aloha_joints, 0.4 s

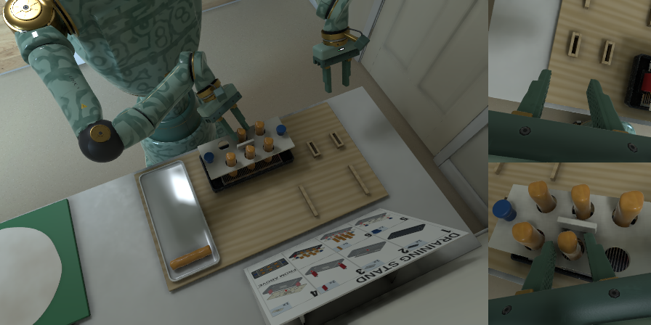R joints 81 16 -99 119 64 -116 -42, 463 0 130, 71 6 -70, 9 -100 0, 35. L joints 57 49 -40 105 92 -105 -128, 562 277 181, 42 -15 -89, -33 -94 0, 44. Torso joints 319. Base. Camera 843 -305 912, -34 28 -89, 68 73 -3
[0.991, 0.850, -0.690, 1.832, 1.603, -1.827, -2.227, 0.40, 1.418, 0.271, -1.725, 2.068, 1.110, -2.019, -0.733, 0.32, 0.319, 0.000, 0.000, 0.000]

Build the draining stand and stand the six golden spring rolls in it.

[0.991, 0.851, -0.690, 1.833, 1.604, -1.827, -2.227, 0.40, 1.428, 0.270, -1.715, 2.088, 1.142, -2.049, -0.714, 0.35, 0.319, 0.000, 0.000, 0.000]
